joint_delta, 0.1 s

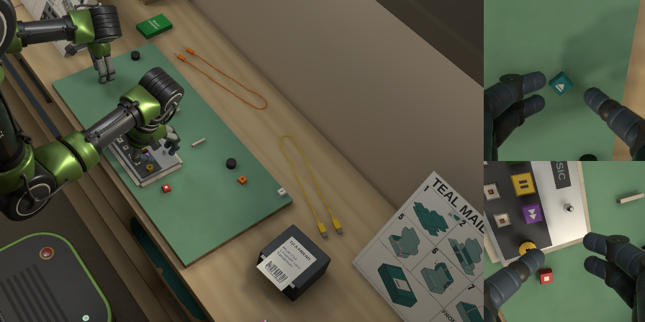R joints -12 -5 98 11 -112 19, 428 -133 96, 32 3 -95, 94 -11 31, 34, tips 0 -26 146, 12 25 147, -12 25 147. L joints -12 0 84 -40 -90 -82, 456 211 56, 0 0 -100, 11 99 0, 33, tips 0 26 146, 12 -24 147, -12 -24 147. Torso joints 804. Base. Camera -6 -851 1215, 42 42 -80, 80 -60 10

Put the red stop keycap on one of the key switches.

R477487514316499176501t500500500i500500500m500500500 L500501499500500500501t500500500i500500500m500500500 B500500500
